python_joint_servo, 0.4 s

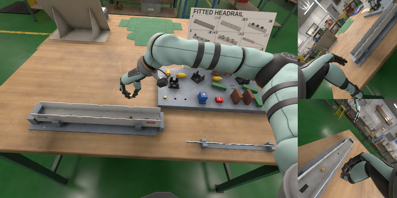R joints 77 60 -62 109 110 -66 11, 481 -84 88, -1 -1 -100, 34 94 -1, 4, tips 13 31 104, 20 47 105, 5 48 105. L joints 59 113 -54 128 110 -47 25, 424 337 132, 0 0 -100, -90 43 0, 81, tips 13 10 103, 18 -89 104, 3 -90 105. Torso joints 229. Base. Head -18 42. Camera 146 -25 465, 61 -23 -76, -30 -95 4
right.servo_j([1.352, 1.044, -1.074, 1.898, 1.918, -1.158, 0.199])
right.gripper.move(0.004)
right.move_thumb(0.013, 0.031, 0.104)
right.move_index(0.020, 0.047, 0.105)
right.move_middle(0.005, 0.048, 0.105)
left.servo_j([1.035, 1.966, -0.936, 2.230, 1.911, -0.816, 0.438])
left.gripper.move(0.081)
left.move_thumb(0.013, 0.010, 0.103)
left.move_index(0.018, -0.089, 0.104)
left.move_middle(0.003, -0.090, 0.105)
torso.move(0.229)
base.move(0.000, 0.000, 0.000)
head.move(-0.313, 0.729)

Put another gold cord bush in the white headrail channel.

right.servo_j([1.460, 0.743, -1.167, 1.782, 1.724, -1.144, 0.428])
right.gripper.move(0.000)
right.move_thumb(0.014, 0.041, 0.101)
right.move_index(0.019, 0.043, 0.104)
right.move_middle(0.005, 0.043, 0.103)
left.servo_j([1.035, 1.967, -0.936, 2.231, 1.911, -0.815, 0.439])
